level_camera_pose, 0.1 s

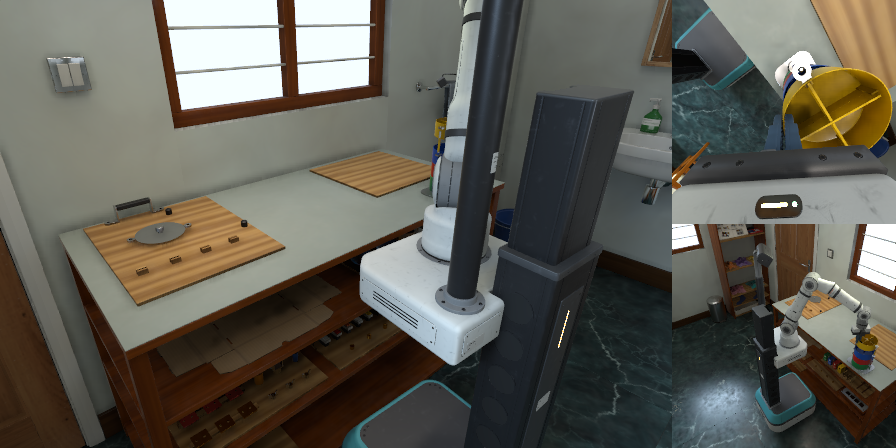R 400 307 1312, 1 100 1, -15 0 99, 3. Base. Camera 541, 0 43 90, 100 1 0
R600577578501600501485500599003 B500500500

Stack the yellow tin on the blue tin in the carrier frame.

R600579578500600501485499599000
